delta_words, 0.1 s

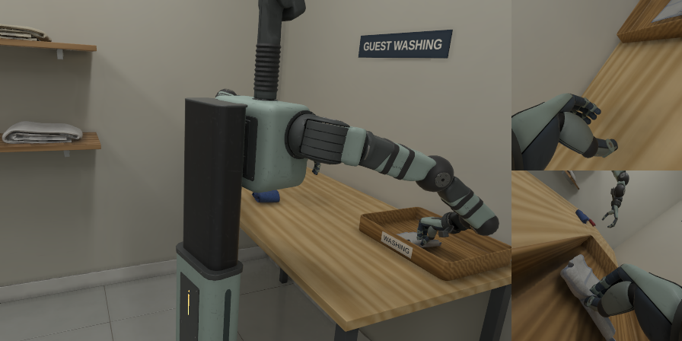R 570 515 1165, -13 95 28, -39 -31 87, 0, tips 12 31 104, 16 42 105, 3 42 106, -12 42 104. L 249 413 1572, 0 100 -1, -95 0 -32, 48, tips 12 -9 104, 17 -70 105, 3 -70 105, -11 -70 102. Base. Camera 548, 2 26 97, 100 -6 0

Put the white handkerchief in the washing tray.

R right 4 up 21 near 9 open 71t501462500i501539501m500543501r499541501 L right 13 up 1 near 25 ccw 6 open 19t500511500i500490500m500489500r500489500
